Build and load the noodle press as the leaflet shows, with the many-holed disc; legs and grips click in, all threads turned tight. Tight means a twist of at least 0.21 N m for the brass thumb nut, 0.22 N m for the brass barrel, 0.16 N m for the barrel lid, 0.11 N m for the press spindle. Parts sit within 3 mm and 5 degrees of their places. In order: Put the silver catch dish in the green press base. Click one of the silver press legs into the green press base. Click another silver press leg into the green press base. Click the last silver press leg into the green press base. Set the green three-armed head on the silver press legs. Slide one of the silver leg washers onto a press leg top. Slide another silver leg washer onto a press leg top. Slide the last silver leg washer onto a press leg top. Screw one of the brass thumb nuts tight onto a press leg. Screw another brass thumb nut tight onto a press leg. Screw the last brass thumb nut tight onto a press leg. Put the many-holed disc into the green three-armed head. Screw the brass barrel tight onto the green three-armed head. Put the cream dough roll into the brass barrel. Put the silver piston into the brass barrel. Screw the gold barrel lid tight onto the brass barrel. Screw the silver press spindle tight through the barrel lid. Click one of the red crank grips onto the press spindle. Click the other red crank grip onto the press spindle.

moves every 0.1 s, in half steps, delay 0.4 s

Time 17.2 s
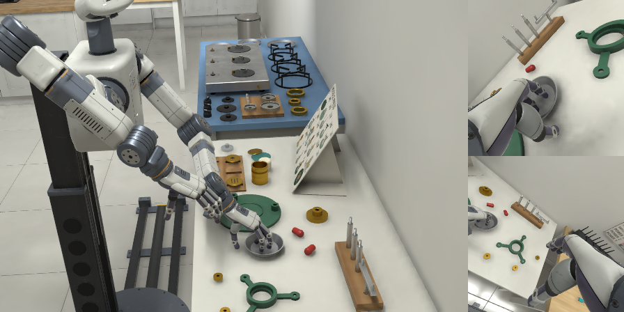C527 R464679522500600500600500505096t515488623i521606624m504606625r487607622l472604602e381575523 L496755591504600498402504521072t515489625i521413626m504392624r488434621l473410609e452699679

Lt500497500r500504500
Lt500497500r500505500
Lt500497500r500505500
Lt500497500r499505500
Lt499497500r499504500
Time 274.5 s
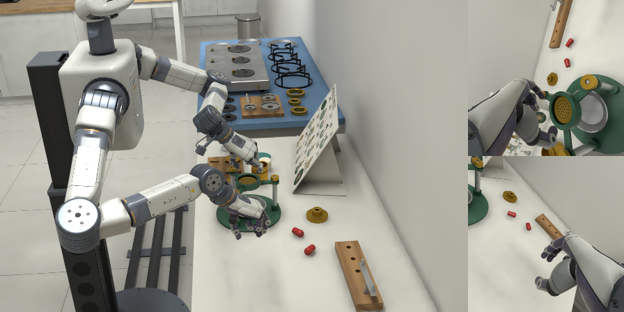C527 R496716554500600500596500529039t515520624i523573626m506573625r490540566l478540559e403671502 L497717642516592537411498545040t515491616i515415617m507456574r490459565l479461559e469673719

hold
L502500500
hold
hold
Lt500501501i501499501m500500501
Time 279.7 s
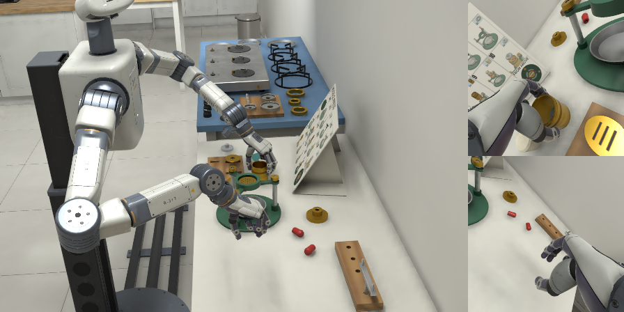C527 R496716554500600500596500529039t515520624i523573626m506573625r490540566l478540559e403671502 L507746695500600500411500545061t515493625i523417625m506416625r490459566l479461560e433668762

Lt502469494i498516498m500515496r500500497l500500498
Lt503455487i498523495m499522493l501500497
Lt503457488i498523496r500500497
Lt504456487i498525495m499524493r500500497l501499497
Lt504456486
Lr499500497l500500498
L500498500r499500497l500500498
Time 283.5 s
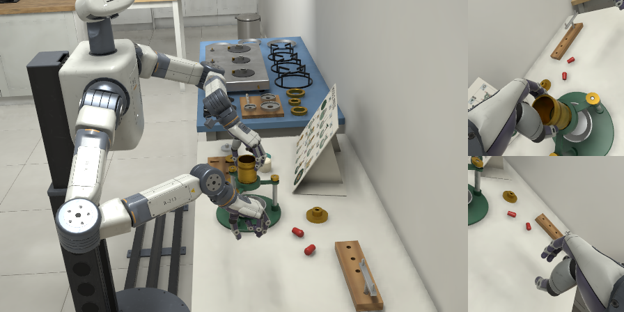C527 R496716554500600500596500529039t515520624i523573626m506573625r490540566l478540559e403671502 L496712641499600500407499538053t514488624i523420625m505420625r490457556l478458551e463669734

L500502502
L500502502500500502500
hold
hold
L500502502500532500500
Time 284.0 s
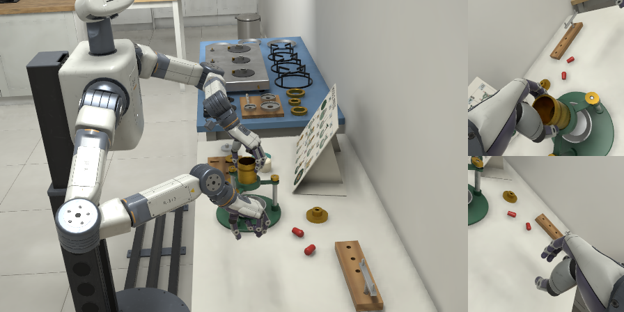C527 R496716553500600500596500529039t515520624i523573626m506573625r490540566l478540559e403671502 L496713641499600500407499538053t514488624i523420625m506421625r490457556l478458551e463670734

L500502502500566500500
L500502502500580500500e494456538
L500502502500582502500
L500502502500580502500
L498502502500580500500
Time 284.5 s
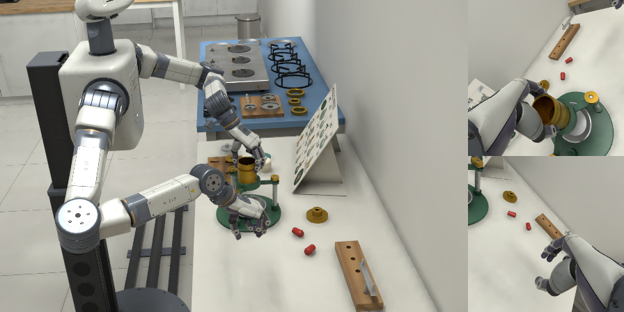C527 R496716553500600500596500529039t515520624i523573626m506573625r490540566l478540559e403671502 L496713641499600500411499546053t515488625i523420625m506421625r490457556l478458551e462669735

L500502502500582500500
L500504502500576502500t502465492i499518497m500517496
L500504502500548502500t501488499i500506500m500506499
L500504502500520500500t500501500i500499500m500499500
Lt500503500i500497500m500497500
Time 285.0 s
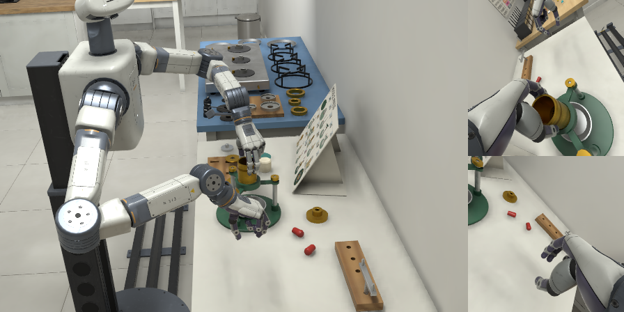C527 R496716553500600500596500529039t515520624i523573626m506573625r490540566l478540559e403671502 L496713641499600501466499594053t515488625i523420625m505420625r490457556l478458551e463658741

L504504502t500505500i500495500m500495500
L526500501500500500500t500509499i500490500m500490500r500501502l501502503
L548496501498498500500t500505500i500490500m501491500r500502506l500501503
L543496517498494500500t500501500i500497500m501498500r500501504l500501504
L519498532498490500500t500498500i500504500r500501503l500501502
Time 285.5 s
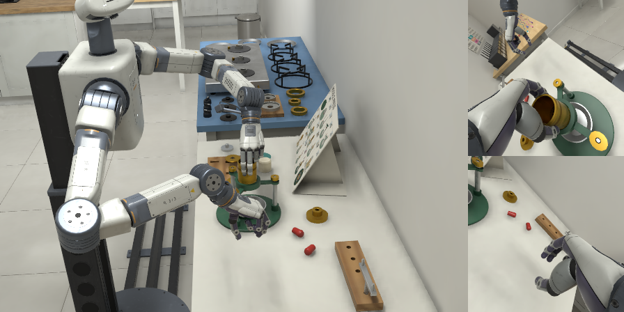C527 R496716554500600500596500529039t515520624i523573626m506573625r490540566l478540559e403671502 L496713641500600501502499600058t515490625i524417625m505418625r490457556l478458551e465658738

L474498519500488500500r500500502l501502504
L436500495500486498500t500498500e483490526
L412502493500486500500t500499500i502505500m500501500r500500502l501501504
L416500499500488500500i501508500r500500502l500500502
L455502471500488500500m500506500r500500502
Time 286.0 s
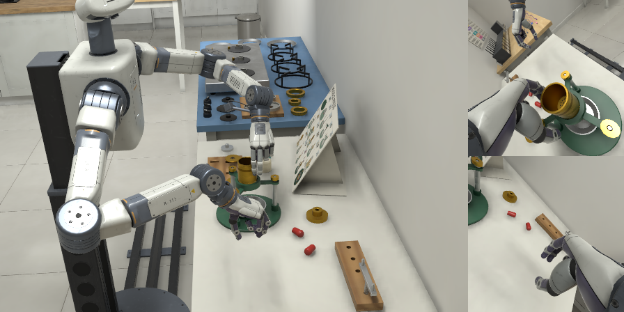C527 R496716553500600500596500529039t515520624i523573626m506573625r490540566l478540559e403671502 L504713644500600500498500600070t515496624i524409626m506411625r490459561l478460555e465658738

L504500440500488500500i500501500m500506499r500500502
L542502460500488502500i500499500m500502500
L560502502500486502500m501500500r500501501
L569500515500486500500m500499500
L569498513498488498500t494493500m500499500e511490489
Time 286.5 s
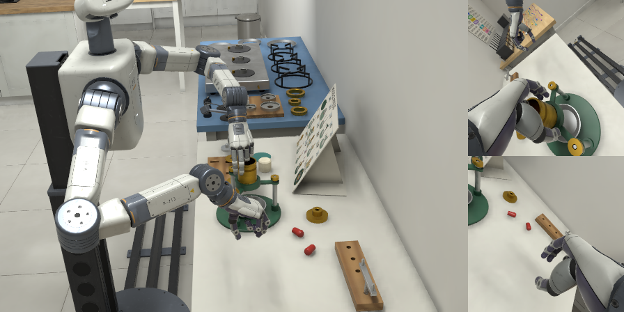C527 R496716554501600499596500529039t515520624i523573626m506573625r490540566l478540559e403671502 L488713641501600500485500599066t515494624i524414625m506412625r490459564l479461559e461658743

L542498537498488498500t494491500
L503500563500486500500
L462500534500486500500t500499500
L433500487500488498500t501501500
L417502469502488500500
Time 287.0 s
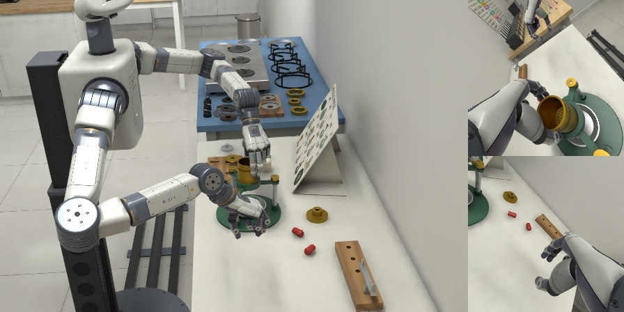C527 R496716554501600499596500529039t515520624i523573626m506573625r490540566l478540559e403671502 L502713639500600500473500596070t516498624i524413625m506413625r490460566l478461559e466658737

L419502471502488502500t501501500i501508501
L468502458500488502500m501507500
L524500444500488500500m500506500
L551502475500488500500i500499500m500502500
L556502522500486500500m499500500
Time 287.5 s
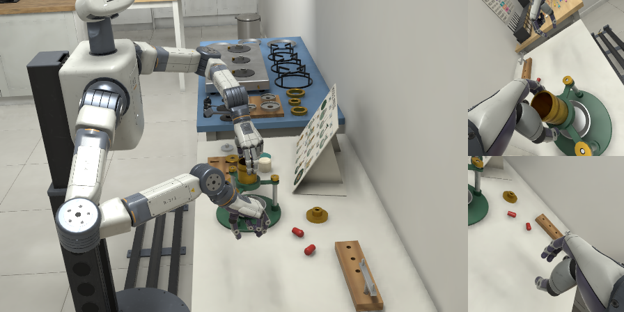C527 R496716554500600500596500529039t515520624i523573626m506573625r490540566l478540559e403671502 L493713642501600500461501592070t514493624i524410625m506406625r490460566l478461559e460659744

L562500539500486498500m500499500e494484515
L565498535500488498500t493495501
L529498545498488500500t494492501
L486502559500486500500t497494500
L454500521500486500500t500499500
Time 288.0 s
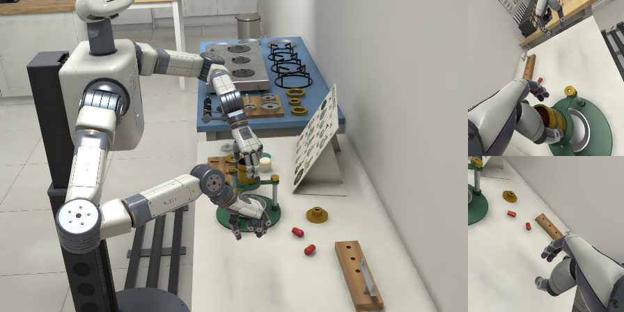C527 R496716553500600500596500529039t515520624i523573626m506573625r490540566l478540559e403671502 L494714636499600500452500587069t519497624i524413625m507414625r490460566l478461559e464662739

L441498470500488500500t501501500
L429500446500488500500t502502500i501503500
L429502448500488500500i502508501
L479502450502488500500i501506501m500508500
L537500452500488500500i500501500m500506500e538506444
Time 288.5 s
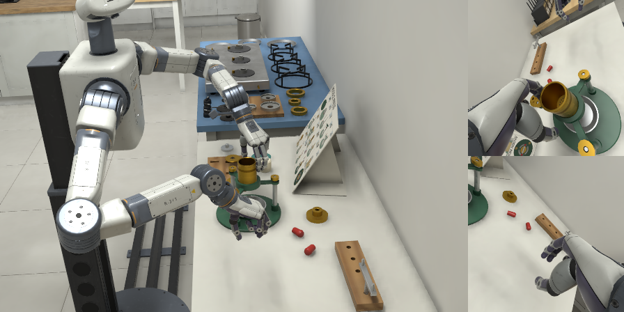C527 R496716553500600500596500529039t515520624i523573626m506573625r490540566l478540559e403671502 L501714648500600500440500580065t513492625i523412625m506413625r490460566l478461559e458660746

L555500492500488500500m500502500
L546502539500488500500m500499500
L549500553500486500500m500499500
L553498552500486500500t494495500
L516498554500488500500t495491500
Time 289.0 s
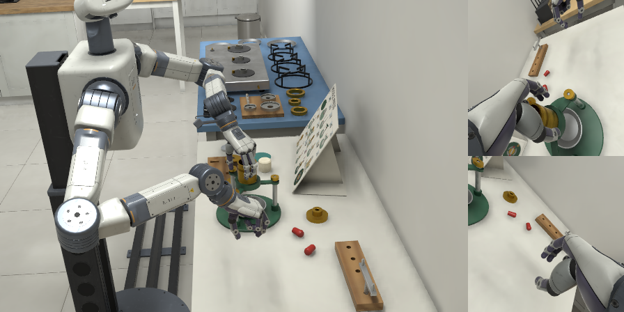C527 R495716554501600499596500529039t515520624i523573626m506573625r490540566l478540559e403671502 L492714634500600500430500572065t515494624i524414626m506413625r490460566l478461559e464667734

L466502553500488500500t497493500
L449502507500486498500t500499500
L455498453500486498500
L447500426500488502500e535528435
L447500428500490502500t501501500i502508501
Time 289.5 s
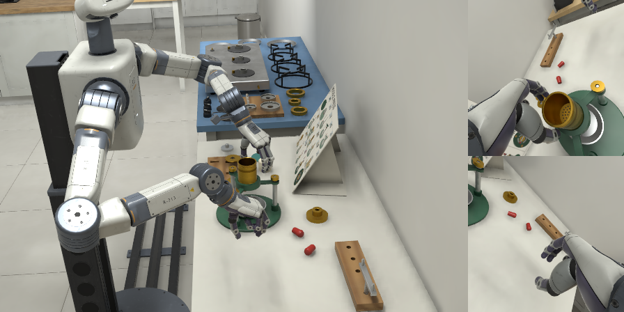C527 R496716554500600499596500529039t515520624i523573626m506573625r490540566l478540559e403671502 L502714646499600500422500563067t515494624i524413625m506413625r490460566l478461559e460664741

L494500443500490500500i501506500
L548500465500488500500i500501500m500507499
L555500510500486500500m500502500
L533502550500486500500m501500500
L531500566500486500500m500499500
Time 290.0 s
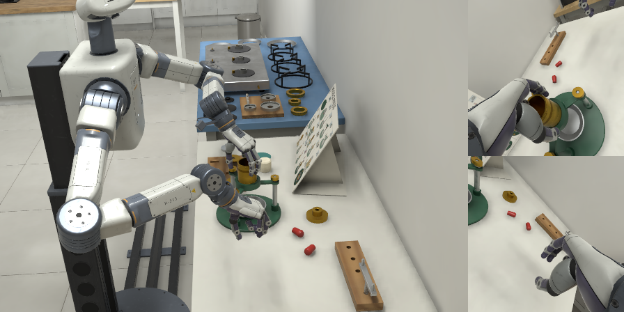C527 R496716553500600499596500529039t515520624i523573626m506573625r490540566l478540559e403671502 L491714639500600500415500553070t514493624i524411625m506406626r490460566l478461559e462670734

L538498562500488498500t494495500m500499500e484480541
L511498531500494498500t494492500
L474502499t497493500
L462502478t500498500
L475498471t501501500
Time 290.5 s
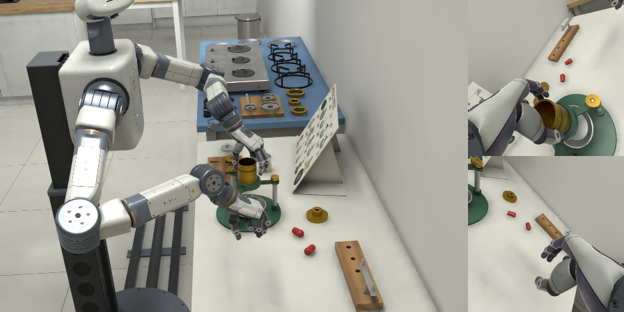C527 R496716553500600500596500529039t515520624i523573626m506573625r490540566l478540559e403671502 L499714641499600500409499541072t519500624i524413625m507413625r490460566l478461559e462670734

L488498481
Lt501501500
hold
hold
hold
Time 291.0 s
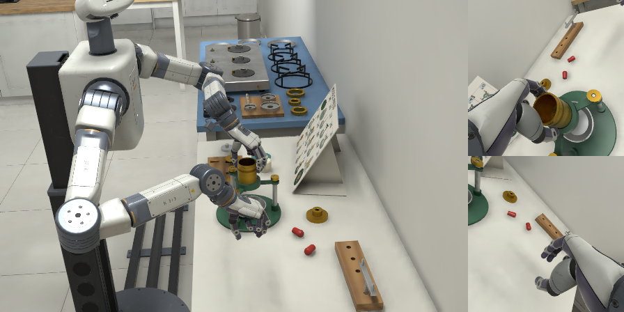C527 R496716553500600500596500529039t515520624i523573626m506573625r490540566l478540559e403671502 L496714641500600500408500538064t514492624i524413625m506413625r490460566l478461559e462671734

L500500500500502500500
L502502500500506500500t500494500i500506500m500505500
L504502500
Lt500494500m500505500
Lt500500501i500505500m500505500
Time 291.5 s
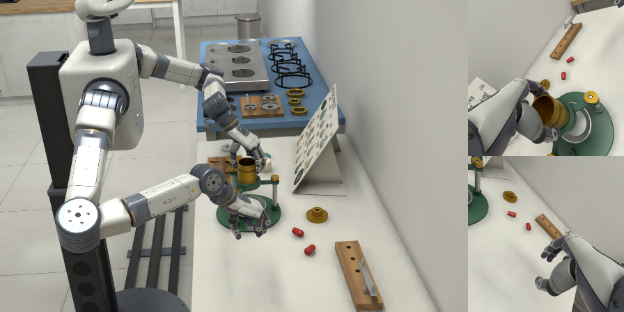C527 R496716554500600500596500529039t515520624i523573626m506573625r490540566l478540559e403671502 L496714641500600500408500538065t515493624i524413625m506413625r490460566l478461559e463671734

Li499500500m500505500
Lt501492500i500503500m500503500
Lt502473496i499510499m500509498r500499498l501499498
L498500500t504458489i499519497m499517495r500500497
L500500500500502500500t504454486i498522496m499520494l501500497
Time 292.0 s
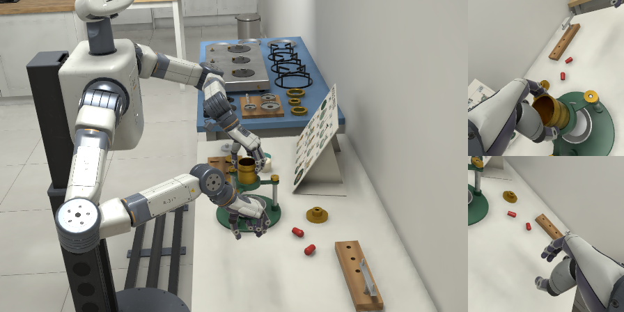C527 R496716554500600500596500529039t515520624i523573626m506573625r490540566l478540559e403671502 L496714641500600500409500541058t515491624i524418625m506418625r490460566l478461559e462670734

L500500498500516500500t505454486i498524495m499523493r500500497l500500498
L500500498500530500500r500500497l500500498
L502500498500538500500l500500498
L500500498500538500500i498524495r500500497l501499498
L500500500498538500500
